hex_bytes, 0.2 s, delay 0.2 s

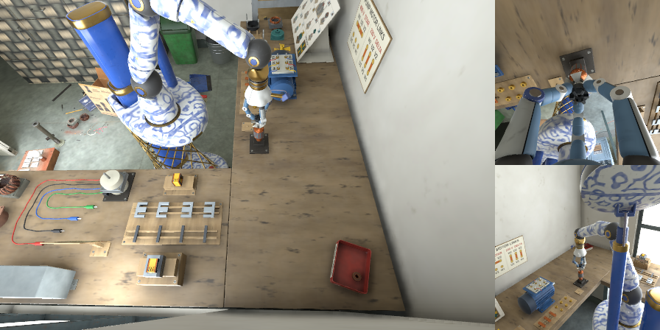R 7 648 589, 0 100 0, -71 0 -70, 21, tips 0 -17 145, 19 8 146, -16 11 146. Base. Camera 812, -5 86 51, 100 5 0

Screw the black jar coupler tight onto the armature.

8008008008018018ECF3F800800800800800800800800800800800800
